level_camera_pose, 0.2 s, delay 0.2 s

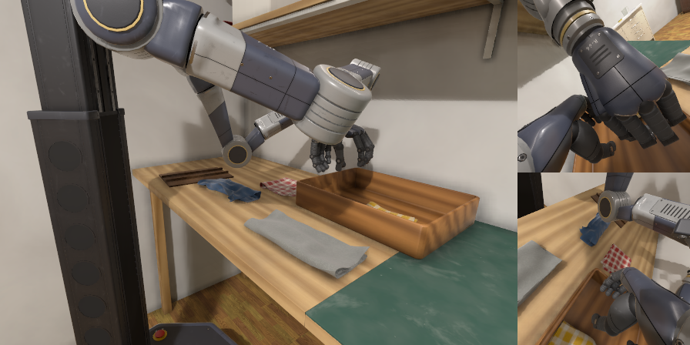R 191 183 723, 15 97 -19, -61 24 76, 43, tips 15 18 124, 21 76 125, 4 76 125, -13 77 122, -27 78 110. L 269 182 777, 16 97 -19, -60 25 76, 43, tips 15 -18 124, 21 -76 126, 4 -76 125, -13 -77 122, -28 -78 109. Base. Camera 1070, 0 27 96, 100 -1 0
R548546431515597481439524576043t500500500i500500500m500500500r500500500l500500500 L567546444516597481440525576043t500500500i500500500m500500500r500500500l500500500 B500500500

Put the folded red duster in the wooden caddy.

R536545446515597481439524576044 L556545459515597481440524576044
